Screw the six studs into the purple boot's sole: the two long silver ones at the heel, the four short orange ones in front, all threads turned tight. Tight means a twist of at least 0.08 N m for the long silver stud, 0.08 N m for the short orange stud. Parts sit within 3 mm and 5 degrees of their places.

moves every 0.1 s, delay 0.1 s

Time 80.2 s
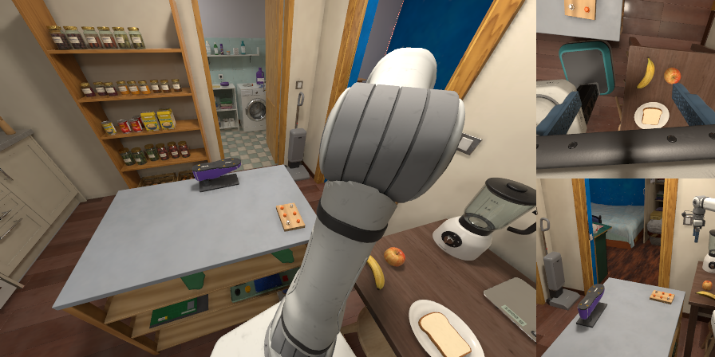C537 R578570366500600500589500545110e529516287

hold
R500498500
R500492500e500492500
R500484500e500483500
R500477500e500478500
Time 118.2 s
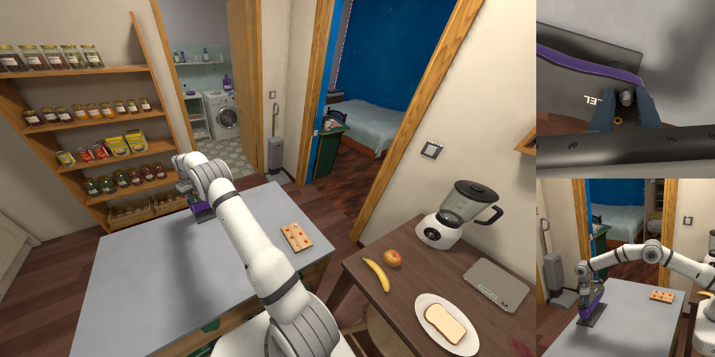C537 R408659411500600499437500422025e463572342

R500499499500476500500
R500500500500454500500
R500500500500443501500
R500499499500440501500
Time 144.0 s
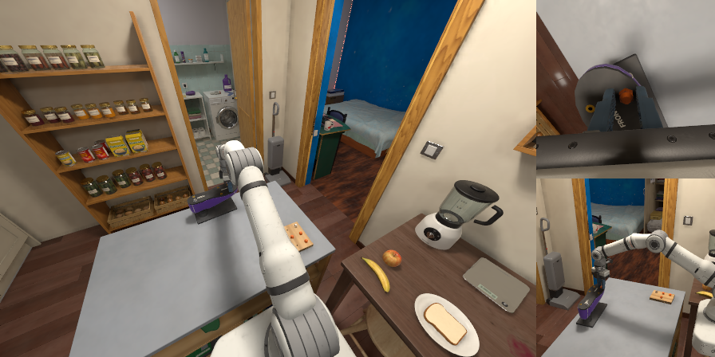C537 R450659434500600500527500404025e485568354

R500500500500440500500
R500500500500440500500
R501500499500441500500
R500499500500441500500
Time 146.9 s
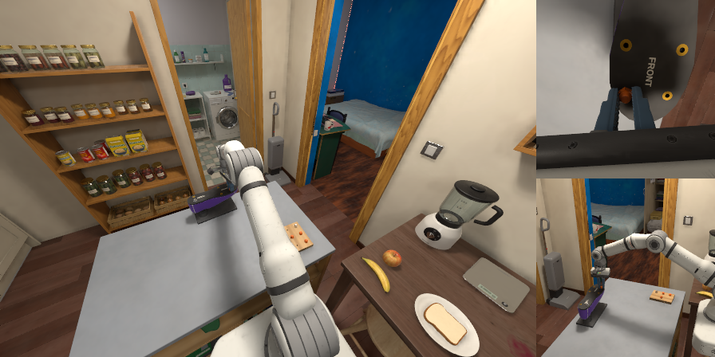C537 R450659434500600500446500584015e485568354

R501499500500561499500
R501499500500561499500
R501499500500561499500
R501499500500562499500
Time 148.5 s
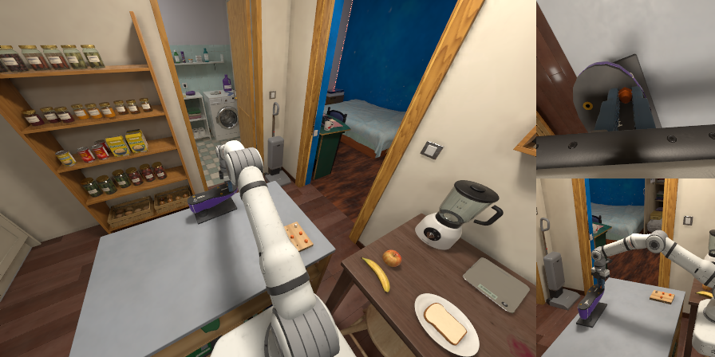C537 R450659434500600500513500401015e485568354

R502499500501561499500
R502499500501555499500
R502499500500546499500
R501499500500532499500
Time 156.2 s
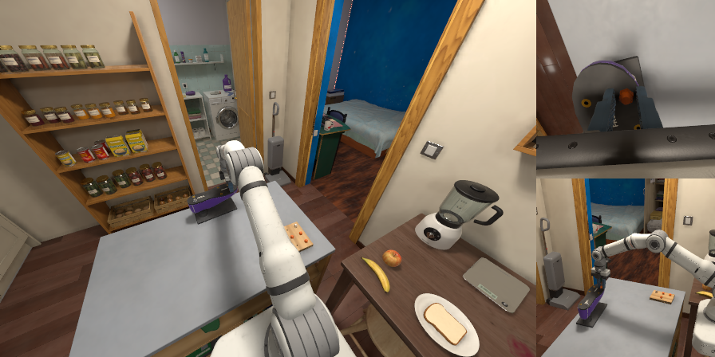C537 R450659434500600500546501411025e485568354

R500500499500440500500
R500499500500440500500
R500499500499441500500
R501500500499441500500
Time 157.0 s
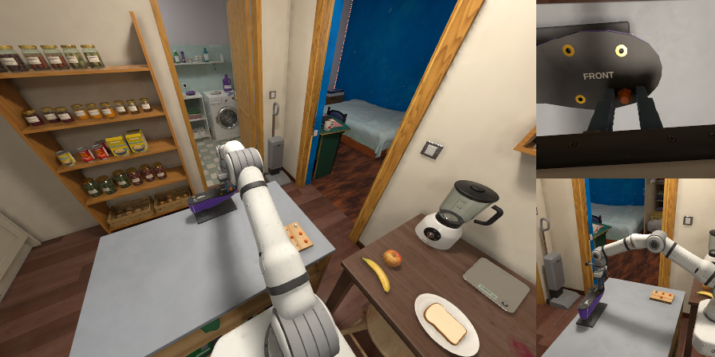C537 R450659434500600500580500561025e485568354

R500499500500440501500
R500499500500440501500
R501500500500441500500
R500500500500441500500
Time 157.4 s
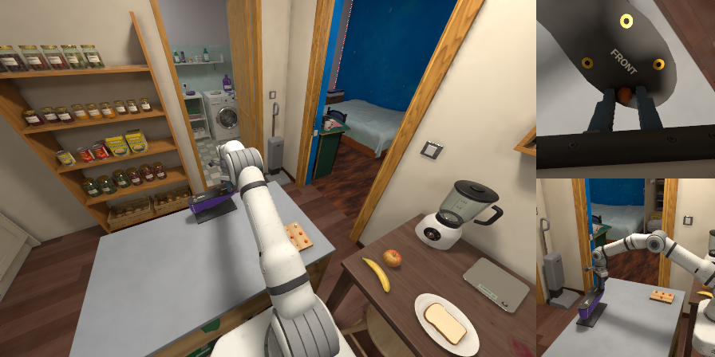C537 R450659434500600500505500600025e485568354

R500500500500440500500
R500500500500440500500
R500500499500445500475
R500499499500465500500
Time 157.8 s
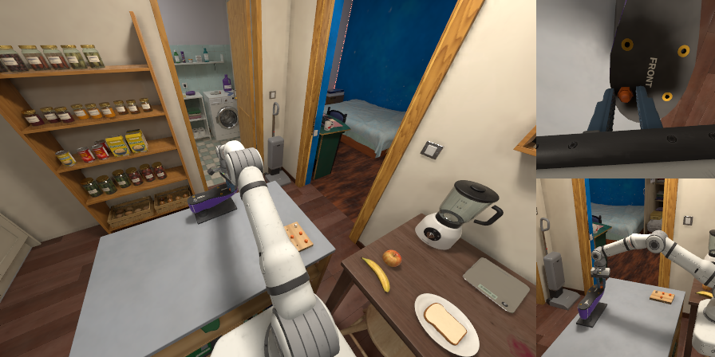C537 R450659434500600500427500568025e485568354

R500499500500486500500
hold
R501500500
hold
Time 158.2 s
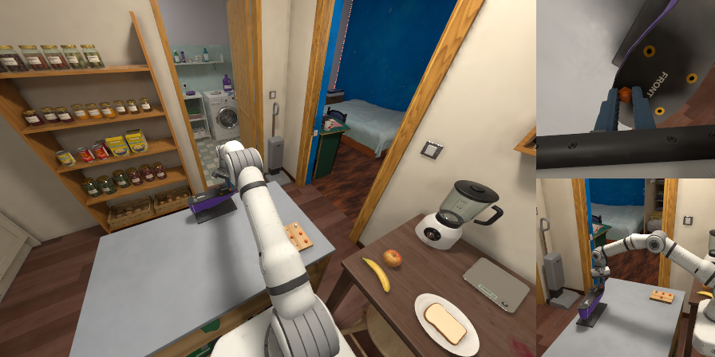C537 R450659434500600500409500541015e485568354

hold
hold
R501500500500525500500
R501500500500550500500
R501500500500561500500
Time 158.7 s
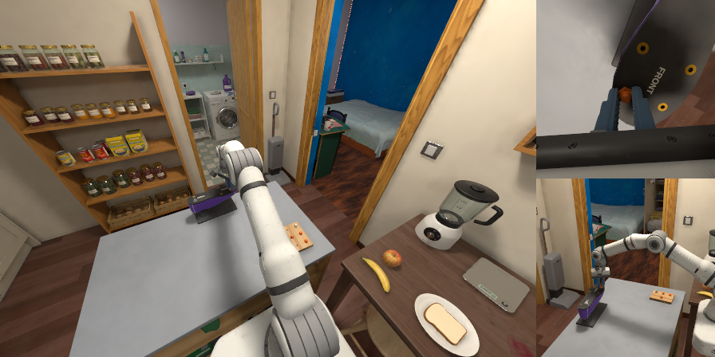C537 R450659434500600500422500562015e485568354

R501500500500561499500
R500500500500561499500
R500500500500561500500
R500500500500562500500
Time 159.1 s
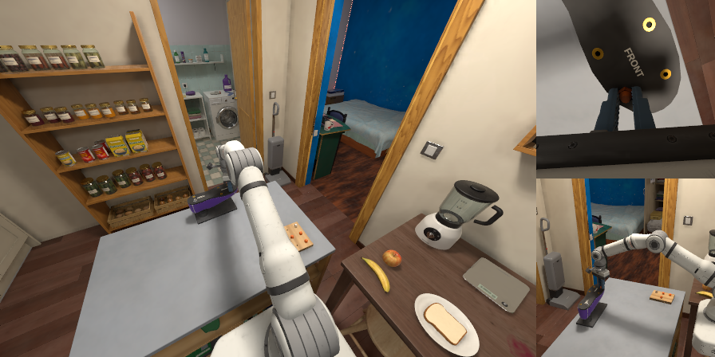C537 R450659434500600500499500600015e485568354

R500500501500562499500
R500500501500561500500
R500500501500561500500
R500500501500561500500
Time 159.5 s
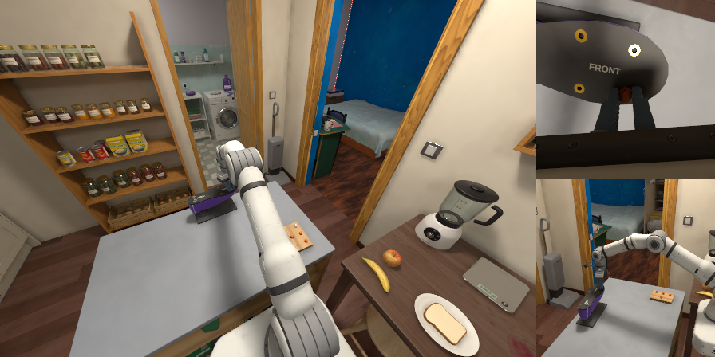C537 R450659434500600500578500563015e485568354

R501500501500561500500
R501500501500562499500
R501500501500562499500
R501500501500561499500
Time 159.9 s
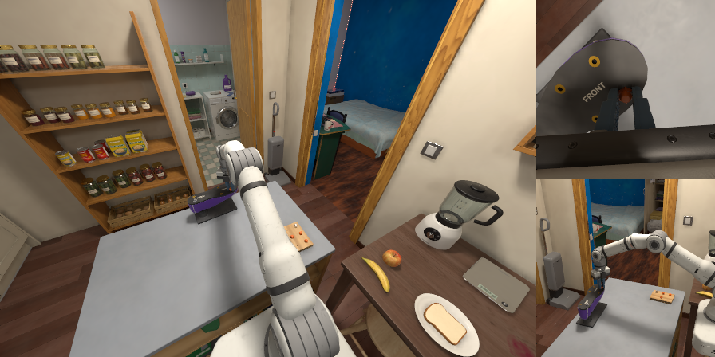C537 R450659434500600499598500478015e485568354

R501500501501561499500
R501500501501561499500
R501500501500561499500
R501500501500562499500
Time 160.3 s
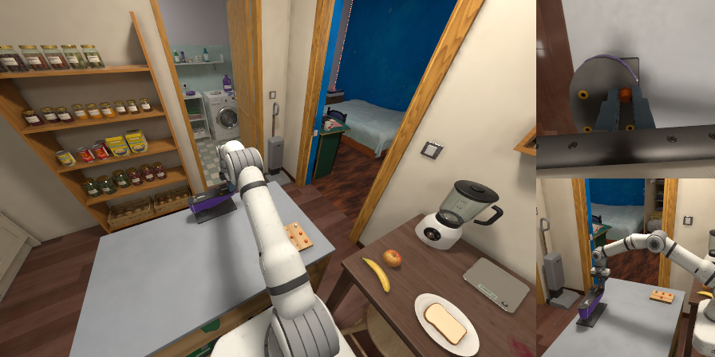C537 R450659434500600500544500410015e485568354

R501500501500562499500
R501500501500561499500
R501500501501559499500
R501500500501548499500
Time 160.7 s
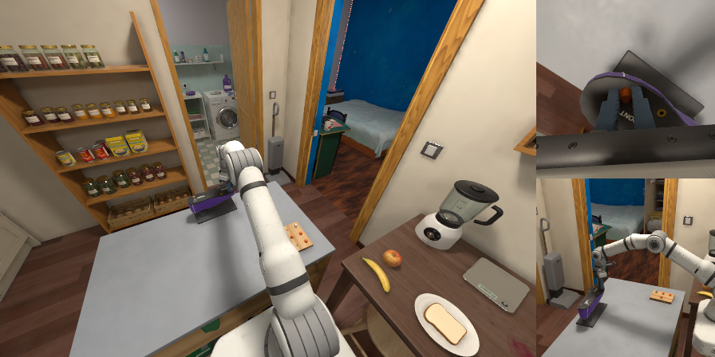C537 R450659434500600500457500410015e485569354

R501500500500535499500
R501500500500523500500
R501500500500514500510
R501500500500507499500
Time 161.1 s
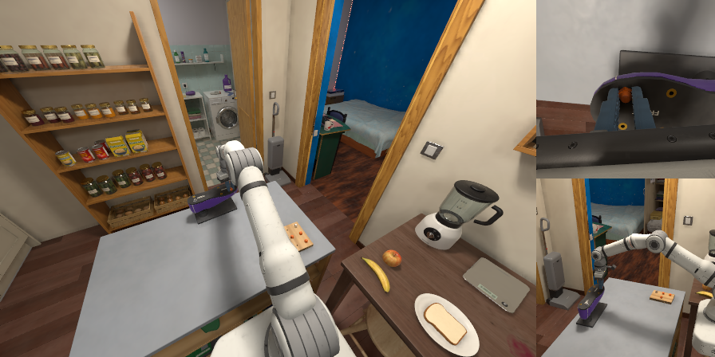C537 R450659434500600500421500439015e485568354

hold
hold
R500500500500496500500
R500500500500476501500
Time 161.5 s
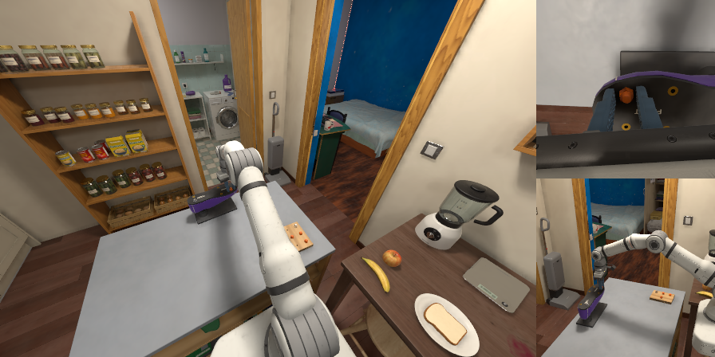C537 R450659434500600500419500442025e485569354

R500500500500455501500
R500499499500445500500
R500499499500443500500
R500499500500443500500
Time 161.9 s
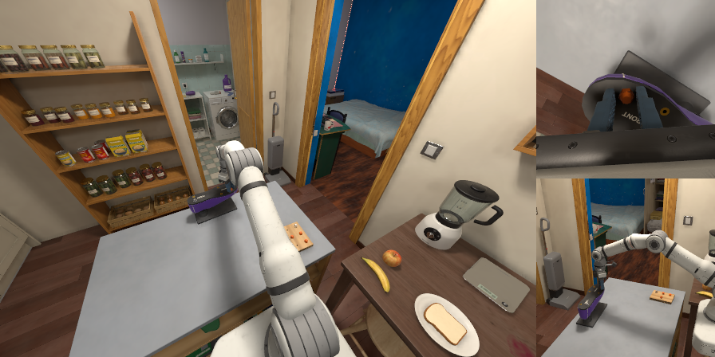C537 R450659434500600500469500405025e485568354

R501500500500443501500
R500500500500443501500
R500500500500443500500
R500499500500443500500
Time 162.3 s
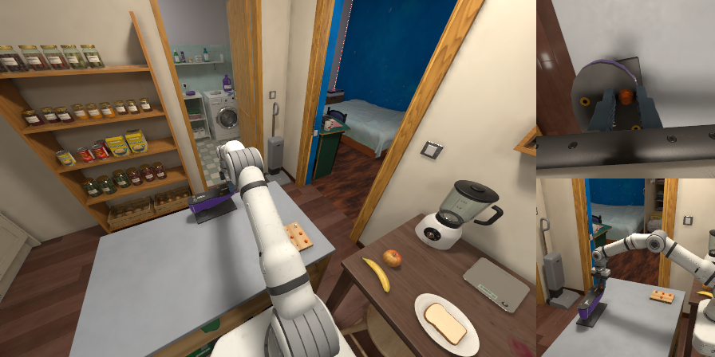C537 R450659434499600500550501413025e485568354

R500500500500443500500
R500500500500443500500
R500500499500443500500
R500499499499443500500
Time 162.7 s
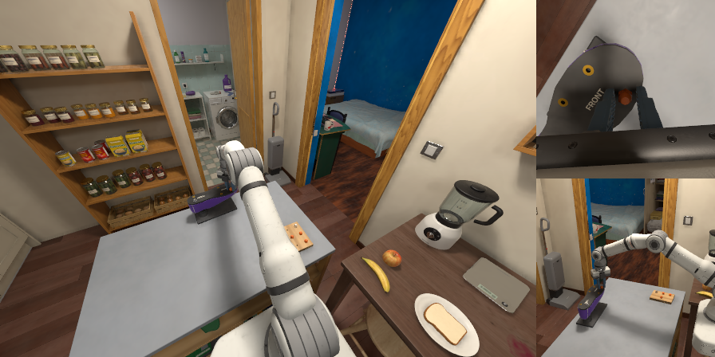C537 R450659434500600500598500479025e485568354

R500499500500443500500
R500500500500442500500
R500500500500442500500
R500500500500443500500
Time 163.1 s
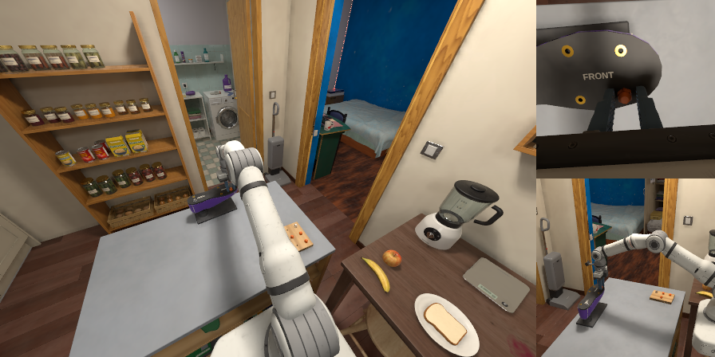C537 R450659434500600500580500559025e485568354

R501500500500443500500
R501500499500443500500
R500499499500447500475
R500499500500466500500
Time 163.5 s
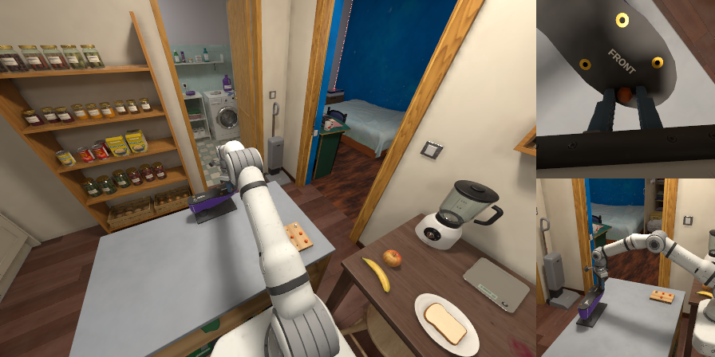C537 R450659434500600500511500599025e485568354

R500499500500487500500
R500500500
hold
hold
hold
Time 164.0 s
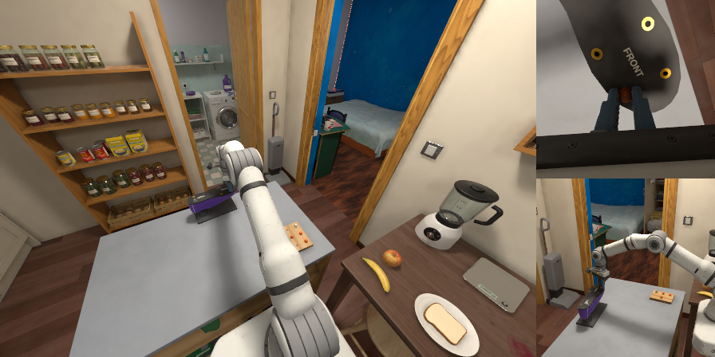C537 R450659434500600500490500599015e485568354

hold
R500500500500523500500
R500500500500546500500
R500500500500556500500
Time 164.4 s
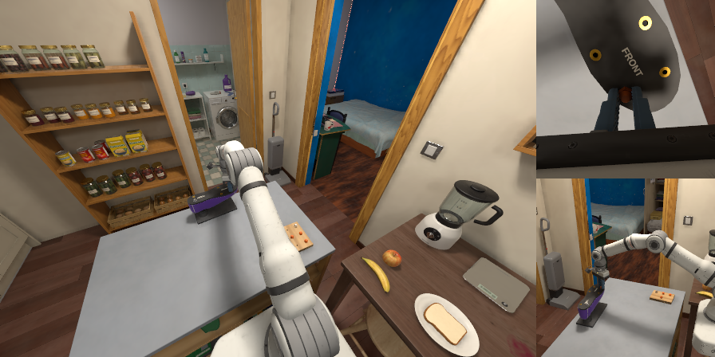C537 R450659434500600500502500600015e485568354

R500500501500556500500
R500500501500557500500
R500500501500557500500
R500500501500557500500
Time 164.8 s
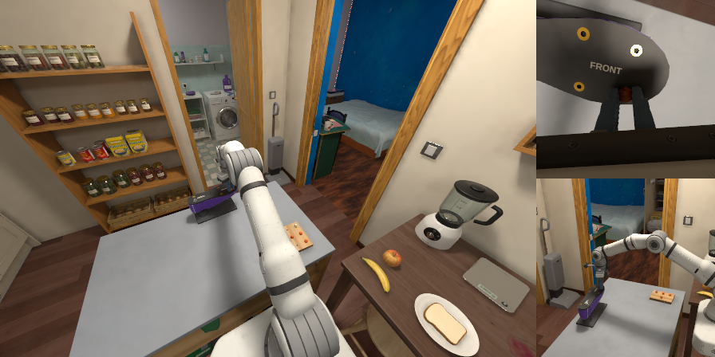C537 R450659434500600500575500566015e485568354

R500500501500556499500
R501500501500556499500
R501500501501557499500
R501500501501557499500
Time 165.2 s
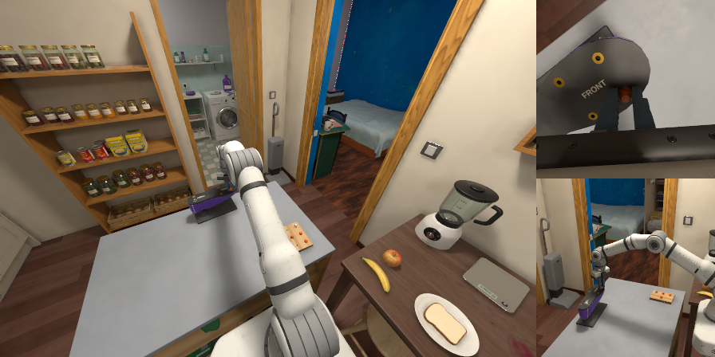C537 R450659434500600499599500490015e485569354

R501500501501557500500
R501500501500557500500
R501500501500557499500
R502500501500556499500
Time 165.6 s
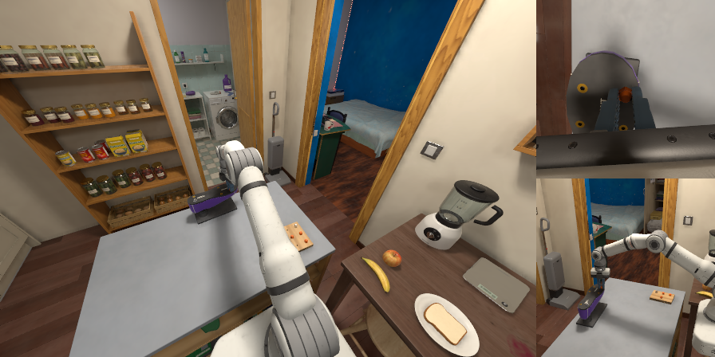C537 R450659434499600500559500419015e485568354

R502500501500555499500
R502500501501550499500
R502500501501544499500
R502500500500536499500
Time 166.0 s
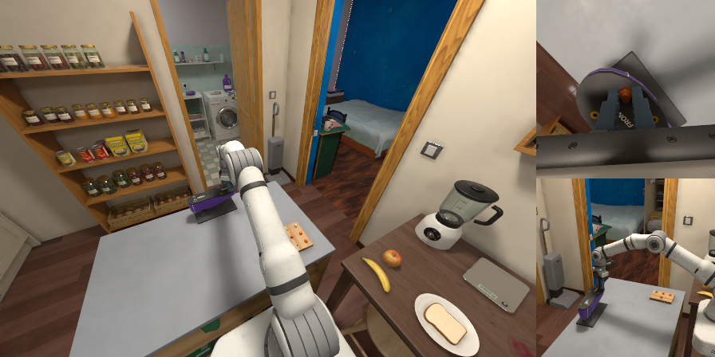C537 R450659434500600500484500401015e485568354

R502500500500530500500
R502500500500523499500
R502500500500516499500
R502500500500508500500
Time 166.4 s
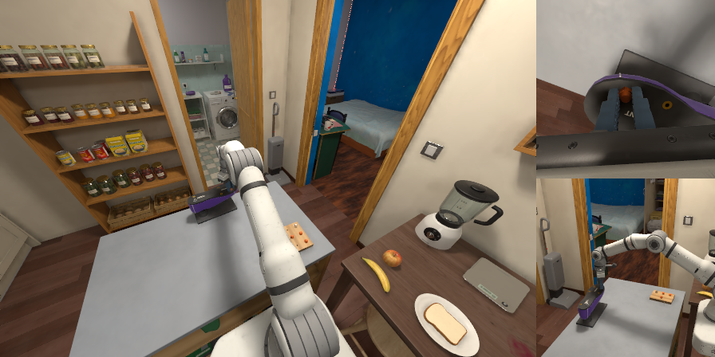C537 R450659434500600500443500418015e485568354

R501500500500504500500
hold
hold
R501500500500501500510
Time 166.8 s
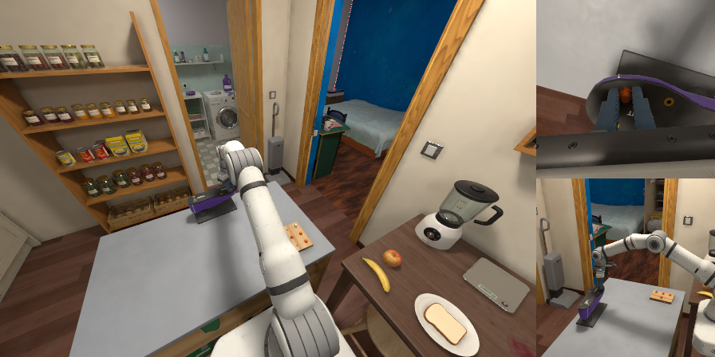C537 R450659434500600500437500422015e485568354

hold
hold
hold
hold
hold
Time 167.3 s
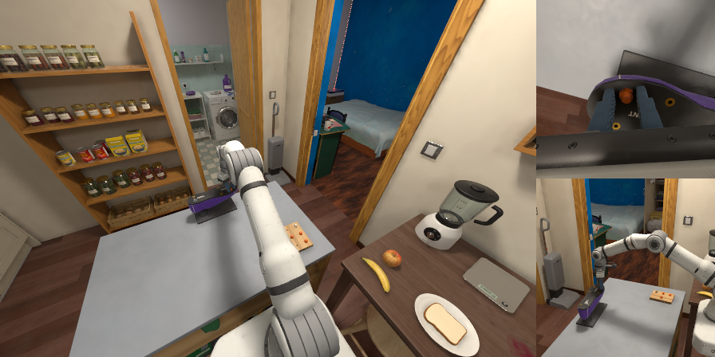C537 R450659434500600500437500422025e485568354

R500491500
R502481499500498500500
R508474496500491500500
R518475491500481500500
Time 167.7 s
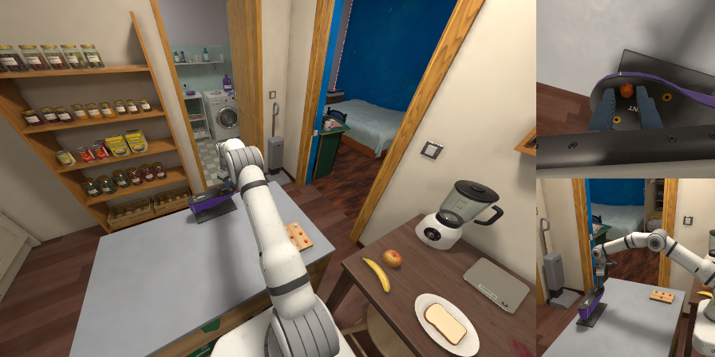C537 R451655433500600500439500421025e485567353

R535482485500472500500
R550492478500466500500
R559501474500463500500
R561508472500462500500
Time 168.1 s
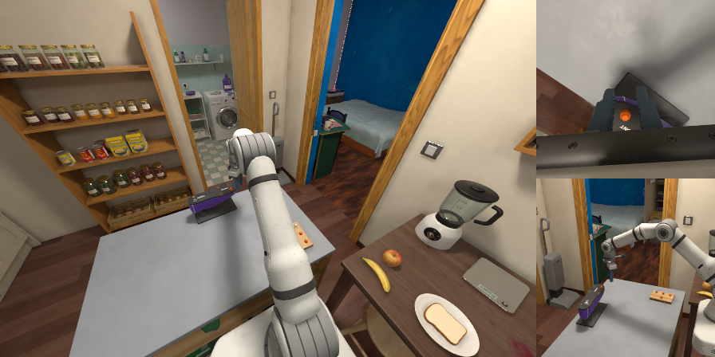C537 R467649426500600500477500403025e493554347

R561513472500462500500
R560516472500462500500
R560519473500462499500
R559521473499462499500
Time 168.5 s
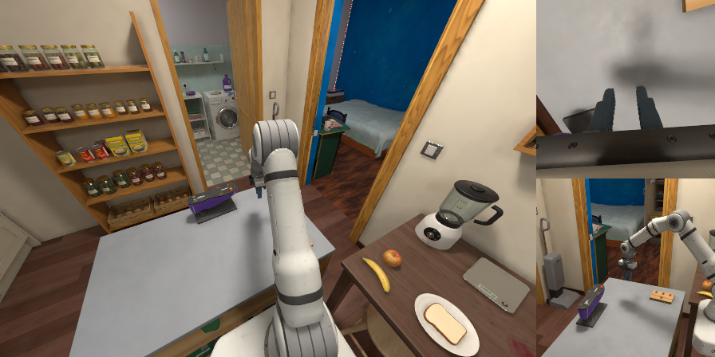C537 R493655415499600501532501405025e506543341

R558523474499462499500
R558525474500462500500
R557528474500461500500
R554530475500462500500
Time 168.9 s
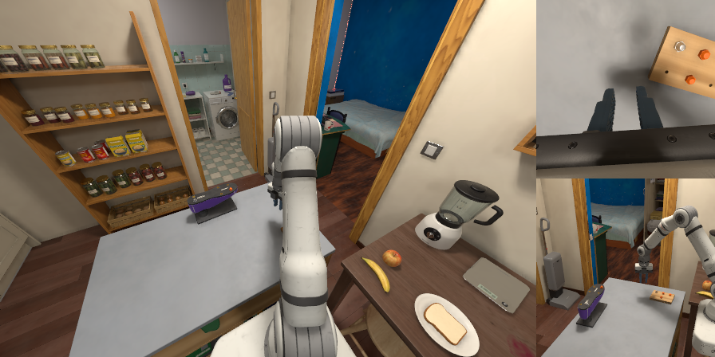C537 R518665404499600501577501437025e518540339

R546531479500465499500
R537531483500469499500
R524526489500476500500
R513519494500484500500
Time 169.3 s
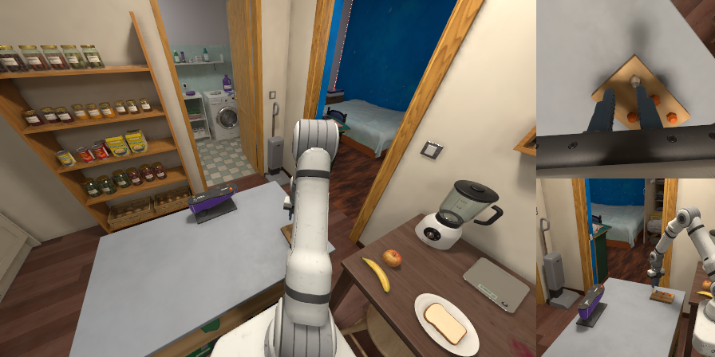C537 R536678396499600500598501480025e528543342

R504510497500492499500
R501503499500497499500
hold
hold
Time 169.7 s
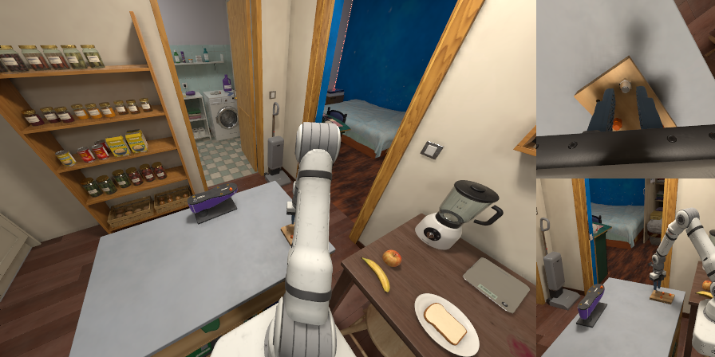C537 R538682395500600501600500491025e531546344

R500505500
R500511500
R500513501
R500512501
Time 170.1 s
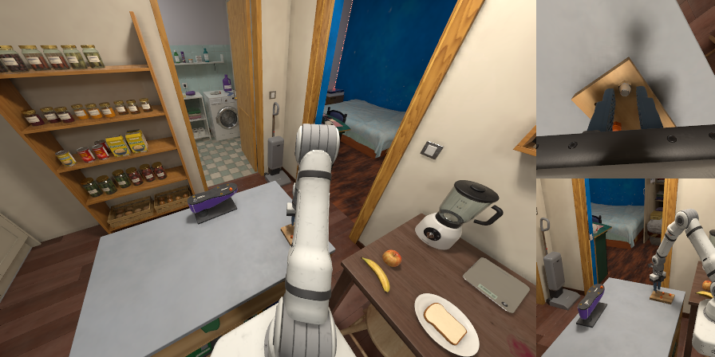C537 R538685395500600500600500491025e531547345

R500510500
R500506500
R500503500
hold
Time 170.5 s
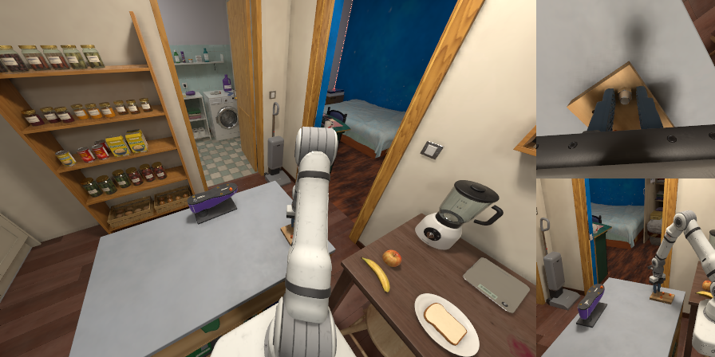C537 R538689395500600500600500491025e531550348

hold
R500499500500500500475
hold
hold
hold
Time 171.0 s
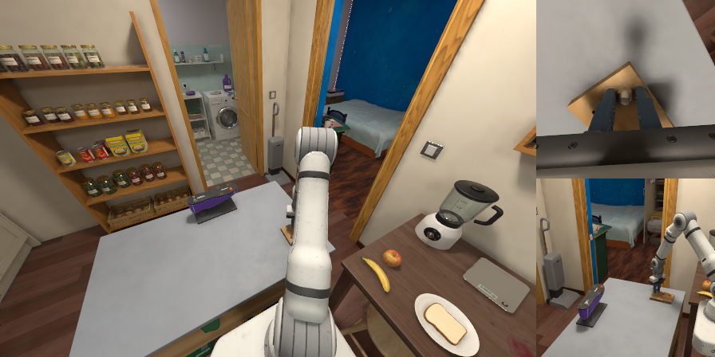C537 R538689395500600501600500491019e531550348

hold
hold
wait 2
R500492499
R499481500500499500500
